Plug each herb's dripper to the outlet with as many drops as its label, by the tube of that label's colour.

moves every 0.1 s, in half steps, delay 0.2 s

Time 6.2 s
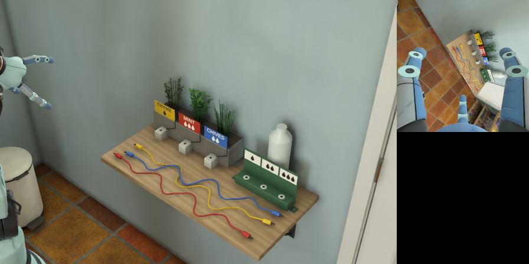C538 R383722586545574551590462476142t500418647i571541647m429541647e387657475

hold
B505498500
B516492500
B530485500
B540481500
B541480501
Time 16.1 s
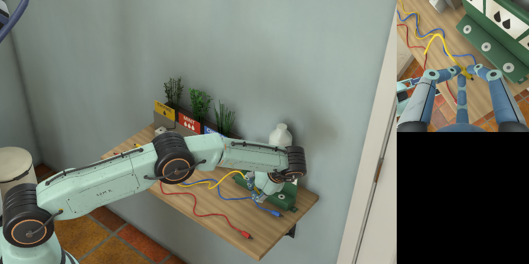C538 R543803561468581549575553461010t500487646i513510647m490503644e482726510

R484502532539538521500
R483504534540538517500
R482504536540538513500
R481504535541540511500
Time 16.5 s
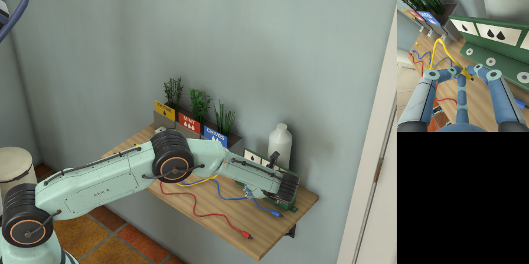C538 R539802571477554581551577462010t500488646i513510647m490503644e482720506

R482506536543538507500t500506497i489491494m505500498
R484508537543538505500i488491494m506499498
R488508538539536501500t500507497i486490493m507499497
R492510538533530499500t500506497i488491493m506499498
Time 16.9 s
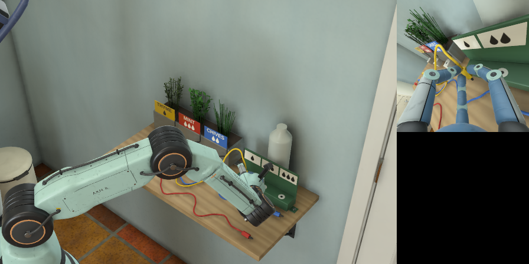C538 R537802578498530595538589474010t500487646i514510647m490503644e481718507

R503514538524522499500
R509518534515514500500t500507497i487491493
R508510521t500506497i488491494m506500498
R501504507503502499500
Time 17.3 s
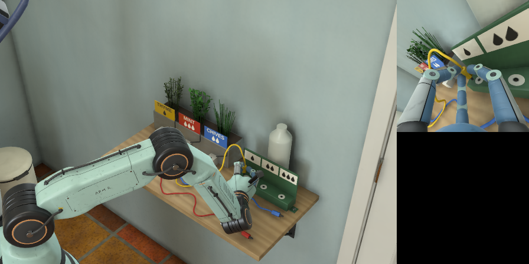C538 R537804586517509598534593485010t500487646i513510647m490503644e481724512

hold
R500500500
hold
R503502499497500501500
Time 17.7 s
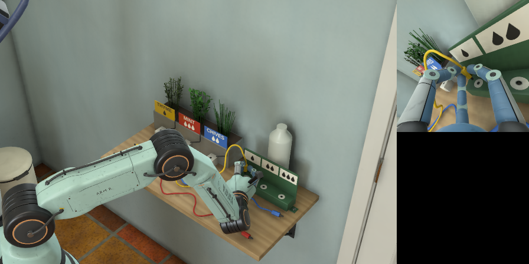C538 R537805588519507598535593487011t500487646i514510648m490503644e481727514

R505506493493500501500
R507508490489500500500
R504510491488500502500
R503508497491500501500
R500508504
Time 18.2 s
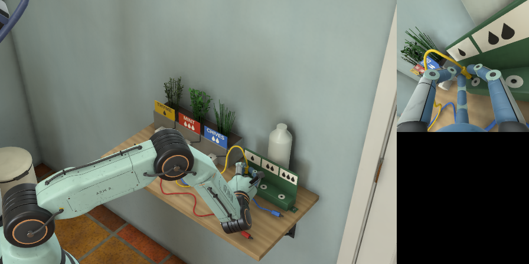C538 R538807587519511598534592482011t500487646i514510648m490503644e481726514

R499508508
R499508506
R498508504
R499508502
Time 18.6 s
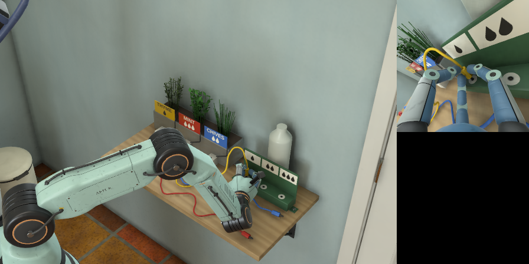C538 R538809587519515597534592479011t500487646i514509648m490503644e481725514

R500510500t500509496i485491492m507499497
R500514500t500511495i484491491m508499496
Ri483491490m509499495
R500510500499500502500
